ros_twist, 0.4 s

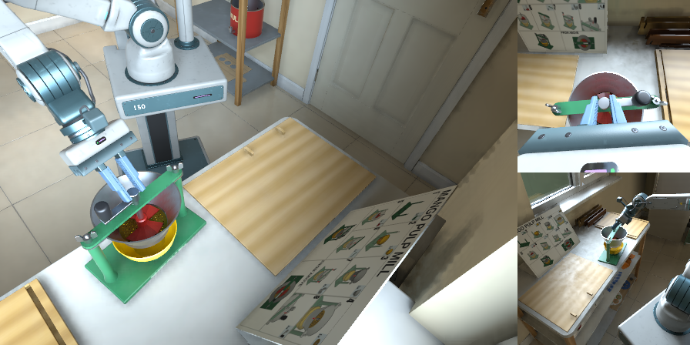R 617 -131 212, 52 32 -79, 52 -86 -1, 21. Base. Camera 1032 -101 724, -57 32 -76, 39 92 9

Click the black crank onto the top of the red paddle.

twist: {linear: {x: 0.001, y: 0.000, z: 0.008}, angular: {x: 0.00, y: 0.00, z: 0.00}}
gripper: {position: 0.000}
cmd_vel: {linear: {x: 0.000, y: 0.000}, angular: {z: 0.000}}
